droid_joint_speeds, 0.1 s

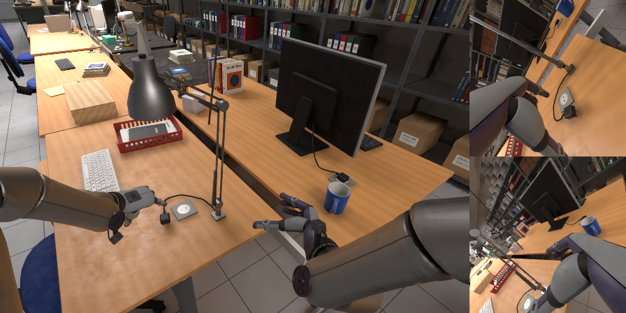R joints -28 28 140 15 -54 62, 506 -27 281, 47 83 -29, 85 -52 -12, 106, tips 16 -12 136, 28 115 137, 6 116 138, -18 116 134. L joints 16 29 117 -38 -18 -33, 583 369 143, 39 24 -89, -73 67 -14, 71, tips 16 12 136, 28 -114 137, 6 -36 98, -11 -30 88. Camera 57 11 757, 81 11 -57, 13 -99 0

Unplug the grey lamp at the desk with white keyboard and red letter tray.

[0.00, 0.00, 0.00, 0.00, 0.00, 0.00, 0.00, 0.000, 0.000, 0.000, 0.000, 0.000, 0.000, 0.000, 0.000, 0.000, 0.000, 0.000, 0.000, 0.04, -0.14, 0.12, -0.13, 0.00, 0.10, 0.33, 0.000, 0.000, 0.000, 0.000, 0.000, 0.000, 0.000, 0.000, 0.000, 0.000, 0.000, 0.000]
